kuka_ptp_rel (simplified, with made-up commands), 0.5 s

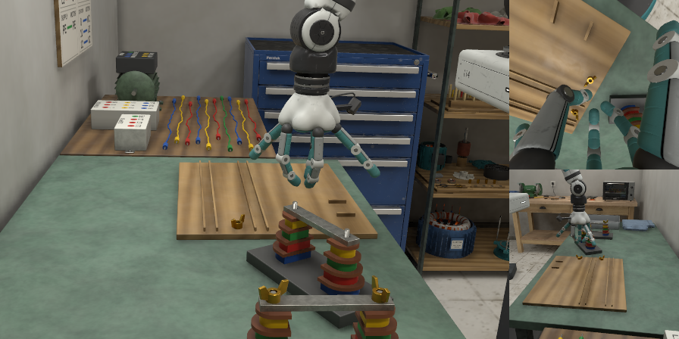R joints -7 31 124 1 26 -57, 480 55 112, -1 0 -100, 45 89 0, 23, tips 0 -19 147, 113 -37 129, 11 15 147, -12 16 147, -113 -37 129. Torso joints 763. Base. Camera 671 1071 451, -9 -95 -31, -100 9 4

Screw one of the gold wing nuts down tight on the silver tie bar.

PTP_REL {A1 1.41, A2 5.05, A3 -0.84, A4 0.83, A5 -4.21, A6 -5.77}
GRIP(20.6)
SET_thumb({thumb_x 0.0, thumb_y -1.7, thumb_z 1.5})
SET_middle({middle_x 1.0, middle_y 1.4, middle_z 1.6})
SET_ring({ring_x -0.3, ring_y 1.3, ring_z 1.1})
SET_little({little_x -1.0, little_y -0.1, little_z 0.0})
